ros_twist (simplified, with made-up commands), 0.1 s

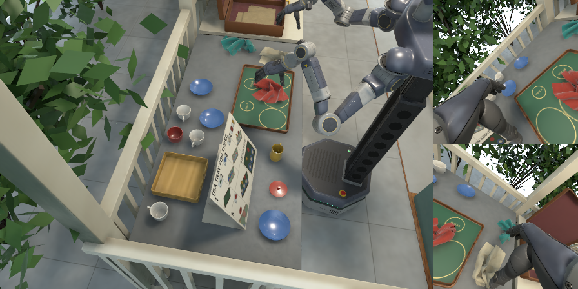R 551 -218 300, 0 0 -100, 100 0 0, 96, tips 15 -12 123, 21 106 124, 4 106 125, -13 107 122, -28 104 102. L 529 243 304, 0 0 -100, -100 0 0, 96, tips 15 12 123, 21 -106 124, 4 -106 125, -13 -107 122, -28 -104 102. Base. Camera 394 1294 1270, 20 -54 -82, -94 -35 0

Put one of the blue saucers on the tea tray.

right_twist: {linear: {x: 0.003, y: -0.004, z: -0.002}, angular: {x: 0.00, y: 0.00, z: 0.00}}
right_gripper: {position: 0.096}
right_thumb: {thumb_x: 0.000, thumb_y: 0.000, thumb_z: 0.000}
right_index: {index_x: 0.000, index_y: 0.000, index_z: 0.000}
right_middle: {middle_x: 0.000, middle_y: 0.000, middle_z: 0.000}
right_ring: {ring_x: 0.000, ring_y: 0.000, ring_z: 0.000}
right_little: {little_x: 0.000, little_y: 0.000, little_z: 0.000}
left_twist: {linear: {x: 0.003, y: -0.004, z: -0.001}, angular: {x: 0.00, y: 0.00, z: 0.00}}
left_gripper: {position: 0.096}
left_thumb: {thumb_x: 0.000, thumb_y: 0.000, thumb_z: 0.000}
left_index: {index_x: 0.000, index_y: 0.000, index_z: 0.000}
left_middle: {middle_x: 0.000, middle_y: 0.000, middle_z: 0.000}
left_ring: {ring_x: 0.000, ring_y: 0.000, ring_z: 0.000}
left_little: {little_x: 0.000, little_y: 0.000, little_z: 0.000}
cmd_vel: {linear: {x: 0.244, y: -0.111}, angular: {z: 0.17}}
